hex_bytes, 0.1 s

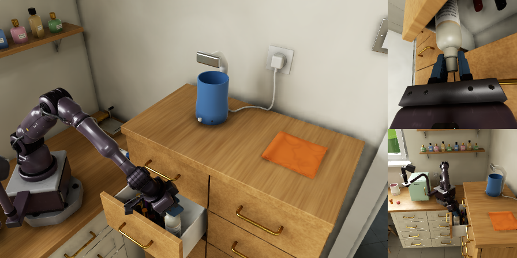R -55 719 596, 47 86 20, -39 0 92, 24. Camera 1722, 0 59 81, 100 0 0

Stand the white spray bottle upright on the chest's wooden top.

7818107148207FD82ED14
